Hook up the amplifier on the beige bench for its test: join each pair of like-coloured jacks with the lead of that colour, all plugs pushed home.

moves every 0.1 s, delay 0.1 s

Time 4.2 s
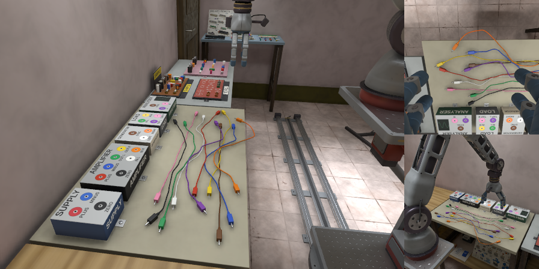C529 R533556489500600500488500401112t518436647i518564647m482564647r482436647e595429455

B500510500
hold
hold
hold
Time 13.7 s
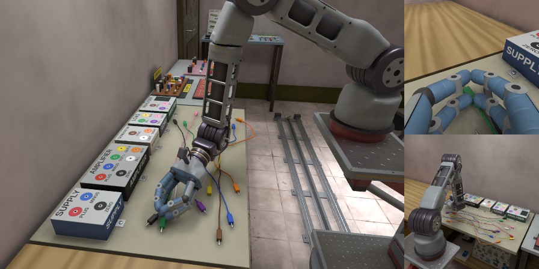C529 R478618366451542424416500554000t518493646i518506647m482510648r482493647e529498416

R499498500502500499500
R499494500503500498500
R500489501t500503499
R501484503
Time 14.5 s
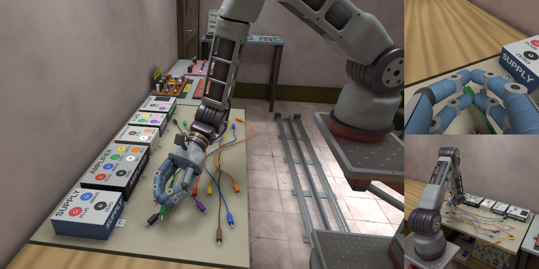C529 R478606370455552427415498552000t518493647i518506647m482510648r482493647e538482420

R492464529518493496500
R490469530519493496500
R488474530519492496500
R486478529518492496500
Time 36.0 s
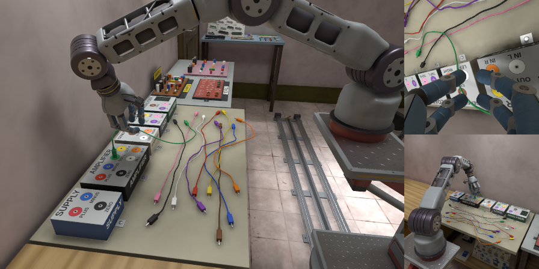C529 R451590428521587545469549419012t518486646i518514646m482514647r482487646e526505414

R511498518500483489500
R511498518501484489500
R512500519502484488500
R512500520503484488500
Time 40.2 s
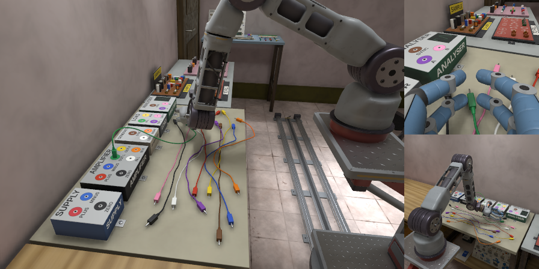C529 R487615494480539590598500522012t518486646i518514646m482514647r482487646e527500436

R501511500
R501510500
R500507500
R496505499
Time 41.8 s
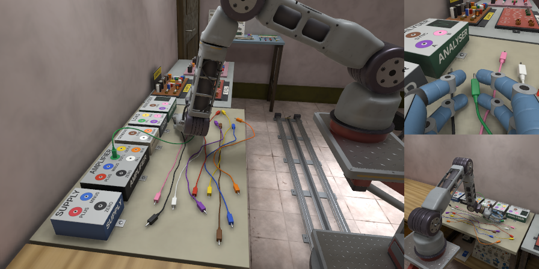C529 R484621493480540589598500521011t518486646i518514646m482515646r482487646e524505435

Rt500504500i500496500r500505500
Rt500504500i500495500r500505500
Rt500504500r500505500
Rt500504500i500495500r500505500
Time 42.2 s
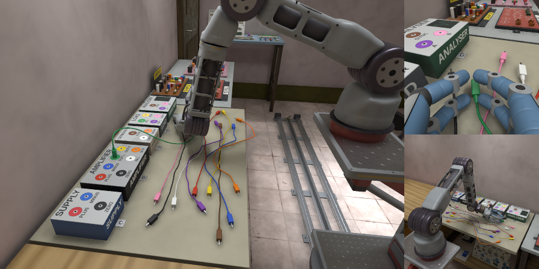C529 R484621493480540589598500522001t518492646i518508646m482516647r482492647e524505435

Rt500504501i500495500r500505500
Rt500504500i500495500r500505500
R502501501t500506500i500494500r500505500
R503501501t500506497i500492496m500492497r500506497
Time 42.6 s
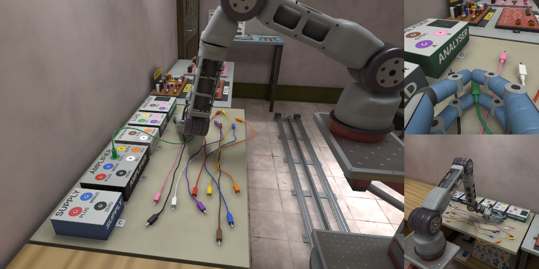C529 R484621493480541589598500522000t518494648i518507648m482516647r482496647e524505435

R503501502t500517491i500475486m500476489r500522487
R502501502499501500500t500529481i500459470m500460476r500538471
R501499501496501499500t500536473i500451457m500452464r500546458
R501497502492500498500
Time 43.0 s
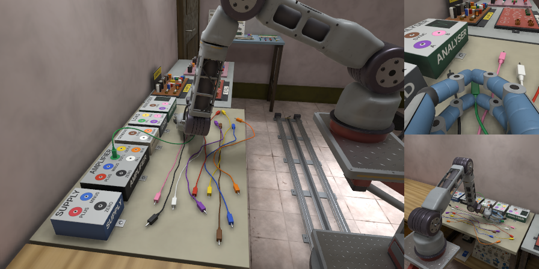C529 R485621493481541589598500521000t518496647i518506648m482513646r482497647e525504436

R500497502491500498500
R500498502492500498500
R500500501495500499500t500534475
R501499501497500499500
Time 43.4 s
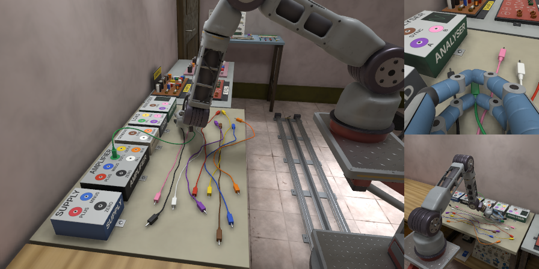C529 R485620494482552584598500521000t518497646i518506647m482513646r482497647e528499438

R499498500497500499500
R499494501497500500500
R500489500498500500500
R501484498499500500500
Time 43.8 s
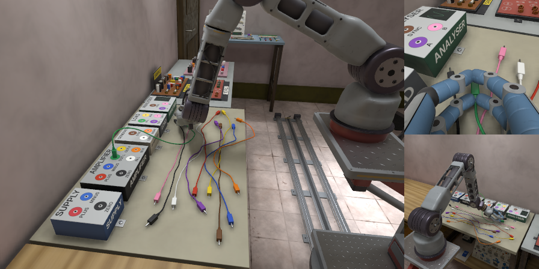C529 R485619494482555582598500521000t518497646i518506647m482513646r482497647e530495439

R501477495497502501500
R500470493494505503500
R499465492491508505500
R497464491489510507500
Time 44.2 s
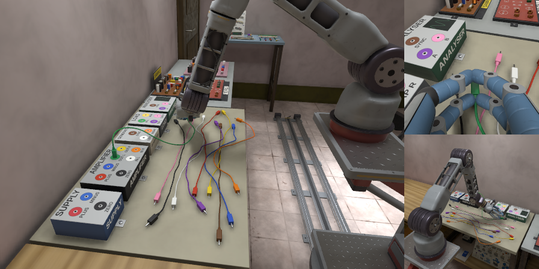C529 R485609492484559579599504517000t518497646i518506647m482513646r482497647e536484438

R496467490487511508500
R495470490486512508500
R493475491486512507500
R492478491486512507500
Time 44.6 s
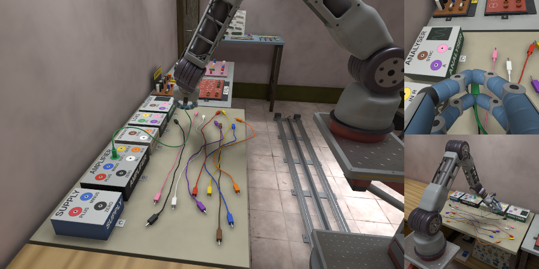C529 R484596488489571569599516499000t518497646i518506647m482513646r482497647e546473438

R491481492486511508500
R491483493486511508500
R490486493486512508500
R490487493486512508500
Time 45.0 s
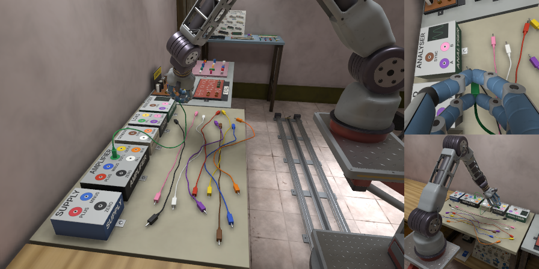C529 R480589484490582556595525480000t518497646i518506647m482513646r482497647e551468440

R489488494486512508500
R488491495486511508500
R488493495486511508500
R488494495487512508500
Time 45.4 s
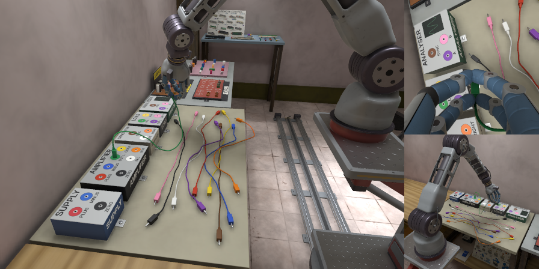C529 R475585481489591540587529459000t518497646i518506647m482513646r482497647e553466443

R486495496486512508500
R486497496486511507500
R486497498486511508500
R485499497486511508500
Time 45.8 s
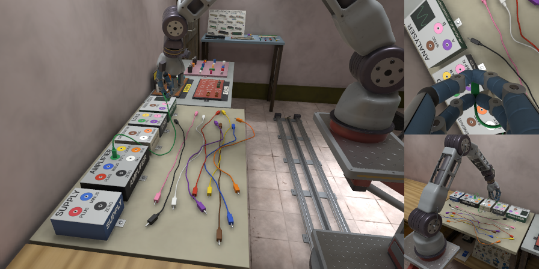C529 R470583479484596525575528440000t518497646i518506647m482513646r482497647e554467446

R484501498486512508500
R484503498486512508500
R483503499486512508500
R483504500486511508500
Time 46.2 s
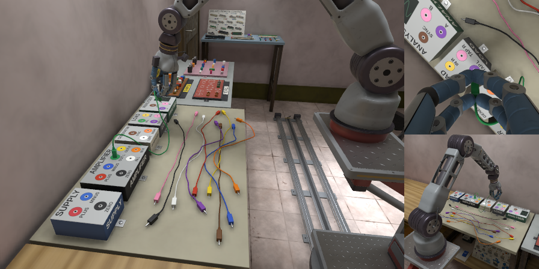C529 R463583478476597509561522424000t518497646i518506647m482513646r482497647e552469451

R482506501486511508500
R482508502487512508500
R480509503487512508500
R481510503487511508500
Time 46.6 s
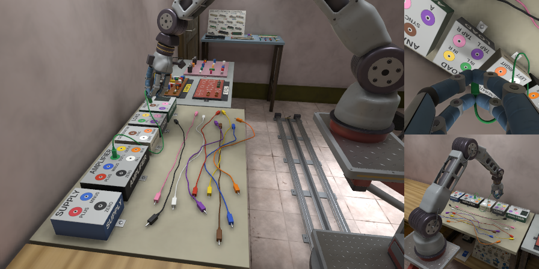C529 R455586478466594496545513412000t518497646i518506647m482513646r482497647e549473455

R483511504488510508500
R484511504490508507500
R486512505493505504500
R489512506496503502500
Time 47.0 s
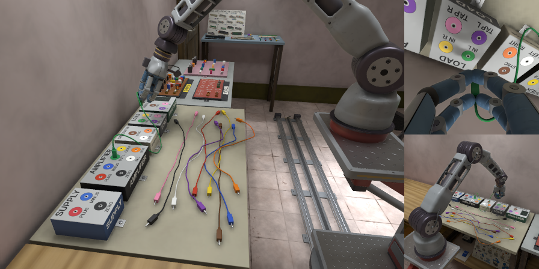C529 R448590479456589487532502405000t518497646i518506647m482513646r482497647e546479460

R494507503
hold
hold
R500500500
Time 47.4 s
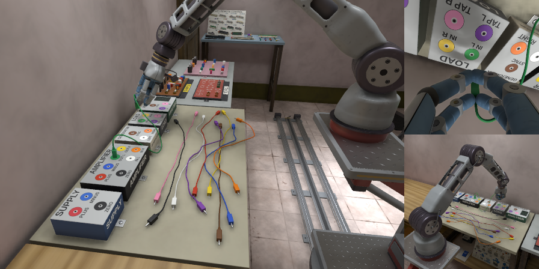C529 R446593480455588485531500405000t518497646i518506647m482513646r482497647e544481461

hold
R501504502
R503509503
R505513504
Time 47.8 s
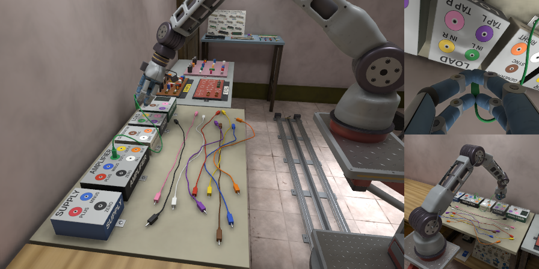C529 R446594481455588485531500405000t518497646i518506647m482513646r482497647e544482462

R505515503
R503515502
R502513501
R501510501
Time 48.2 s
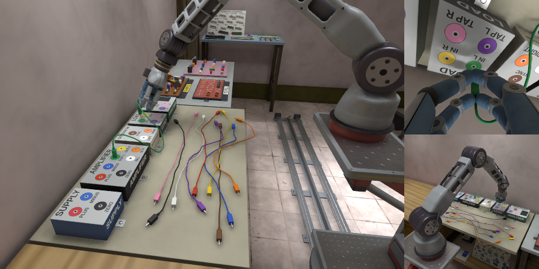C529 R448600482455588485531500405000t518497646i518506647m482513646r482497647e543484463

R500508501
R500507500
R500506500
R500507500
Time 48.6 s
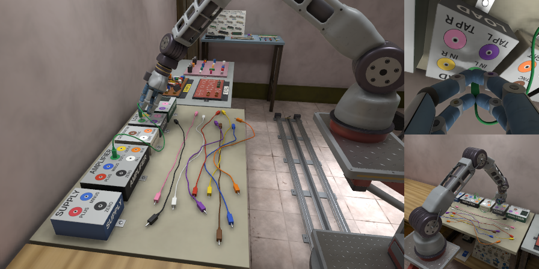C529 R448603482455588485531500405000t518497646i518506647m482513646r482497647e542486463

R500507500
R500505500
hold
hold
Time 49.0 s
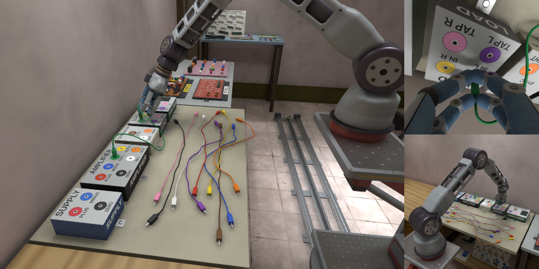C529 R447604482454588485531500405000t518497646i518506647m482513646r482497647e541486464

R500507500
R501510500
R501512499
R501512499
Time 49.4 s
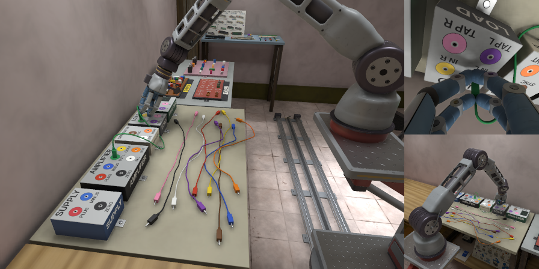C529 R448605482454587485531500405000t518497646i518506647m482513646r482497647e541487464

R500515499
R501517499
R501518499
R501519499
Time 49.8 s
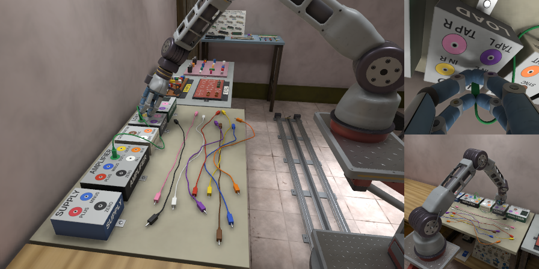C529 R448605482453587485531500405000t518497646i518506647m482513646r482498646e541487464

hold
R502518500
R503518499
R502518498
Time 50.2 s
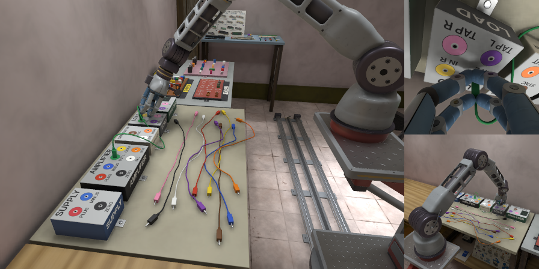C529 R448607482453587484531500405000t518497646i518506647m482514646r482498646e541488465

R499514497r500545459
R497513498
R497509498
R498506499
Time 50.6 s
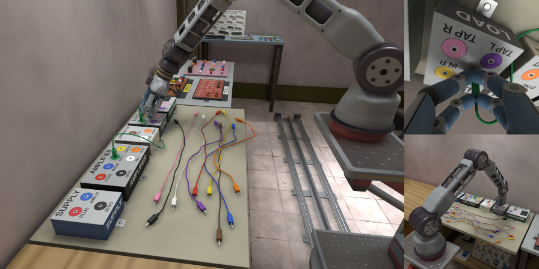C529 R448607482453587485531500405000t518497646i518506647m482514646r482498646e541488465

R498505499
hold
hold
R498503499t500530478i500455463m500456469r500542465
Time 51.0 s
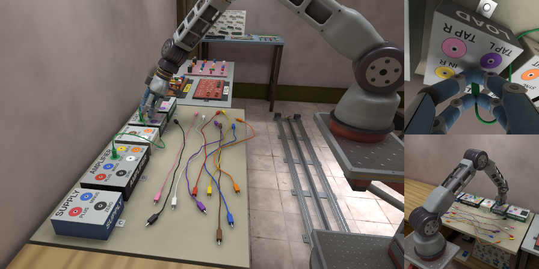C529 R448607482454587485531500405000t518497646i518506647m482513646r482498646e541487464

R498502499t500514490i500474482m500472485r500522484
R498501499t500493498i500501496m500495497r500495497
Rt500486500i500512499m500505500r500485500
R498499500t500488501m500507501r500483501
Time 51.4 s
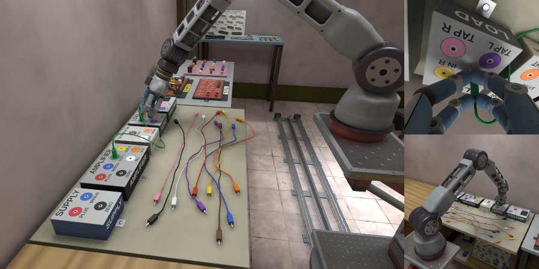C529 R448607482455588485531500405001t518490645i518507645m482513645r482493645e540488464

R499496501i500511502m500507502
R501490500m500504501r500495501
R502484501501500500500m500501500
R504481502504498498500m500499500r500501500
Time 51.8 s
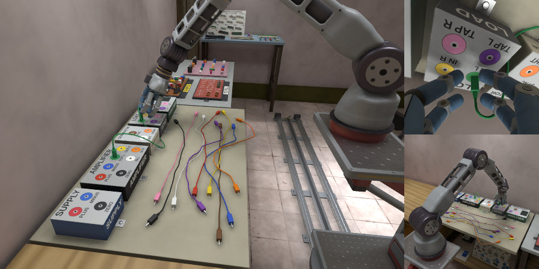C529 R448603482454588486531501405019t518482646i518518647m482519647r482481647e542485463

R505482502508494496500r500501500
R506484503512492494500
R506485504514491494500
R506487505515490493500
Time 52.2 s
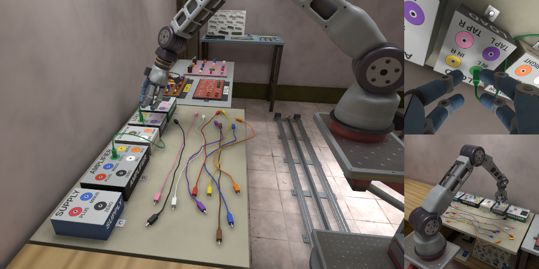C529 R451596484462592495540512409019t518482646i518518647m482518647r482482647e544480460

R507488505516489493500t500501500i500498500m500498500r500502500
R508491505516489492500i500499500r500501500
R508492504516490492500t500509497i500486495m500486495r500514495
R508493505516490493500t500501500i500499500m500498500r500501500
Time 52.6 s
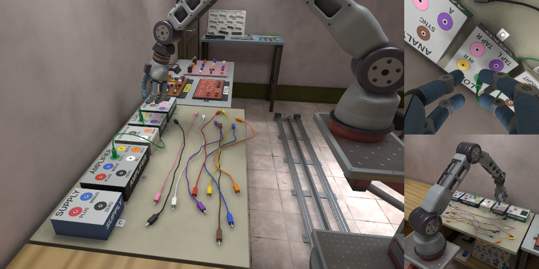C529 R454592486471595511555526421014t518485646i518515646m482515646r482485646e545478455

R508494504516489493500t500502500i500496499m500496499r500504499
R508496505516489492500t500511495i500484493m500483492r500516493
R508496505516490492500t500499501i500502501m500502501r500499501
R509497504516490493500t500497502
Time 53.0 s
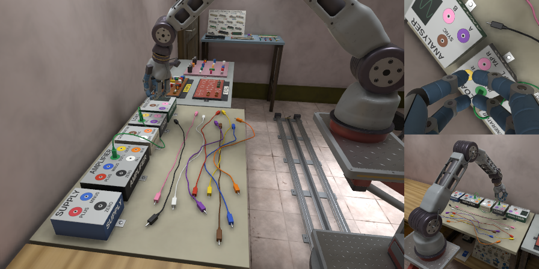C529 R457590488478593528569535437000t518491644i518505643m482506643r482493643e545476451

R509498504516489493500r500493503
R509499504516489492500
R509499505516490492500
R508500505516490493500
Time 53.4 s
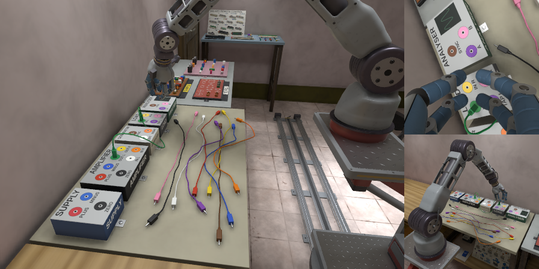C529 R461589491482587545581539457011t518486647i518514646m482513646r482487646e545475447

R509502504516490493500
R509503504516489493500
R509504504516489493500
R509505505516490493500
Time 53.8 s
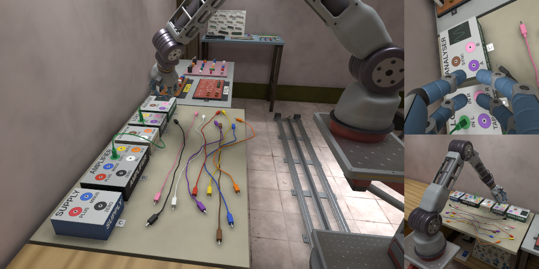C529 R465590493481577561590538479012t518486647i518514646m482513646r482486646e544476443

R509507504516490492500
R509508504516489492500
R509509504515489493500
R510510504515490493500
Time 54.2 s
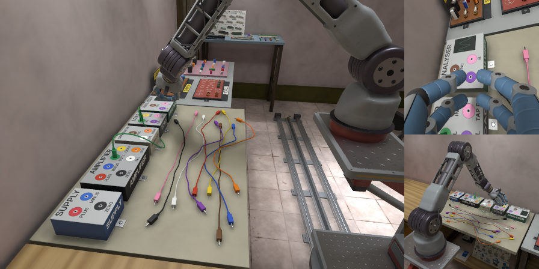C529 R468592495479565573595531500012t518486647i518514646m482513646r482486646e541479441

R509512503516490493500
R509515503516490493500
R509516504516490493500
R509519504516490493500
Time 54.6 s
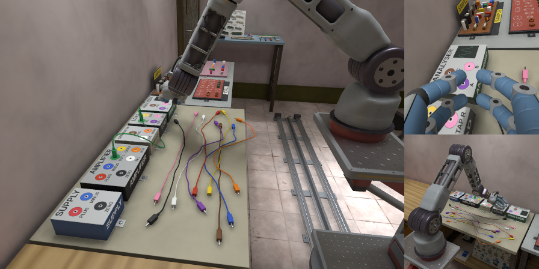C529 R472597497474549583596519519012t518486647i518514646m482513646r482486646e536485439

R507522503515490493500
R505524501514490494500
R504524500512492495500
R503522500509494496500
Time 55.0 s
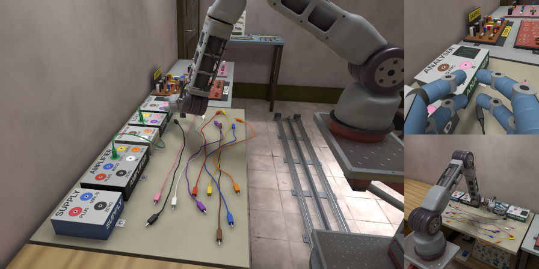C529 R474607498466535587594505535012t518486647i518514646m482513646r482486646e529496439

R502517500507496497500
R501510500504497498500
hold
hold
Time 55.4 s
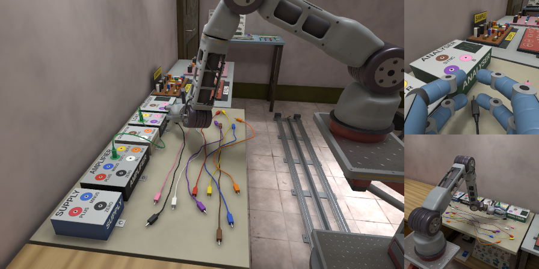C529 R475611498463531588592500539012t518486647i518514646m482513646r482486646e526502439

R502505499500499500500
R505510498500497500500
R507515498500495500500
R505515498500494500500
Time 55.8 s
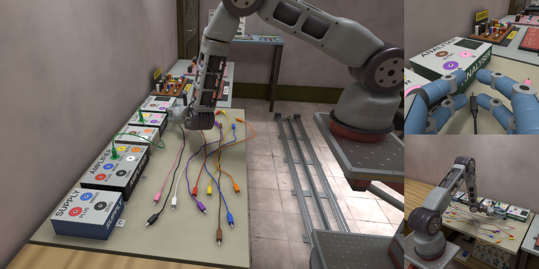C529 R476614497460531586591500542012t518486647i518514646m482513646r482486646e525504440

R503516499
R502514500
R501512500
R500508500
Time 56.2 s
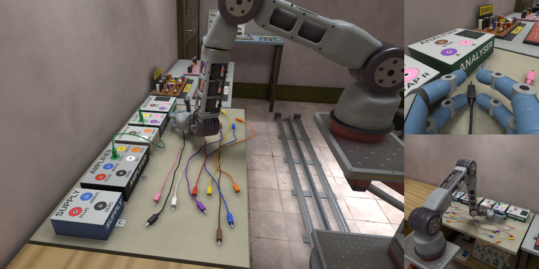C529 R477620497457531585589500545012t518486647i518514646m482513646r482486646e524509441

hold
R500502500
Rt500502500i500499500m500499500r500501500
Rt500506500i500496500m500495500r500504500
hold
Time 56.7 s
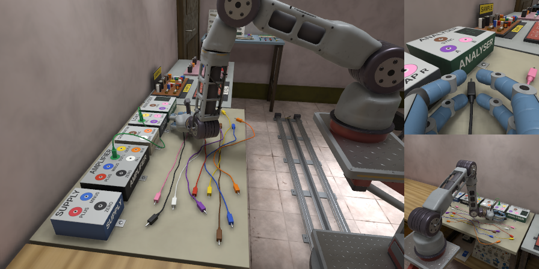C529 R477621496457530585589500545009t518488647i518513646m482514647r482487646e523509441

Rt500506500i500496500r500504500
Rt500505500i500496501m500493500r500505500
Ri500496500m500493499r500506500
R500502501i500495500m500492499r500506500
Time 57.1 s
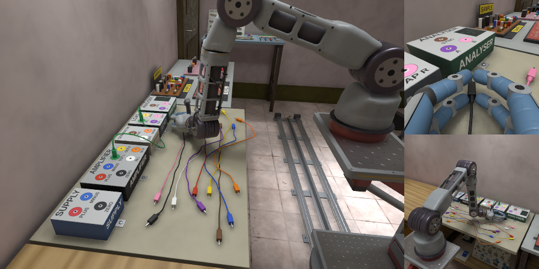C529 R477621496457530585589500545000t518495647i518509647m482512648r482489648e523509440

Ri500497499m500495498r500505499
Rt500507497i500490496m500487495r500511495
Rt500505497i500494497m500491496r500507496
Rt500505497i500494497m500491496r500508496
